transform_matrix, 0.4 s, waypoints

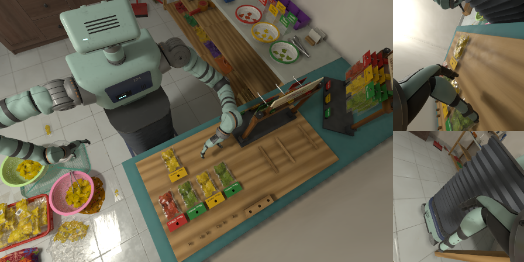R 63 -379 696, 1 0 -100, -50 87 -1, 81, tips 13 -10 103, 18 89 104, 3 90 105. L 469 203 854, 33 -3 -94, 8 100 0, 81, tips 12 13 102, 18 -88 104, 3 -92 104. Base. Camera 663 -43 1749, -33 24 -91, 51 86 4
right matrix: -0.865 -0.501 0.010 0.063 -0.501 0.865 -0.004 -0.379 -0.007 -0.008 -1.000 0.696; gripper: 0.081; thumb: 0.013 -0.010 0.103; index: 0.018 0.089 0.104; middle: 0.003 0.090 0.105
left matrix: -0.942 0.077 0.328 0.469 0.072 0.997 -0.026 0.203 -0.329 -0.001 -0.944 0.854; gripper: 0.081; thumb: 0.012 0.013 0.102; index: 0.018 -0.088 0.104; middle: 0.003 -0.092 0.104
base: 0.000 0.000 0.000

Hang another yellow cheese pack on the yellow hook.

right matrix: -0.865 -0.501 0.010 0.063 -0.501 0.866 -0.003 -0.379 -0.008 -0.008 -1.000 0.695
left matrix: -0.990 0.031 -0.137 0.584 0.032 0.999 0.000 0.111 0.137 -0.005 -0.991 0.853; index: 0.018 -0.091 0.103
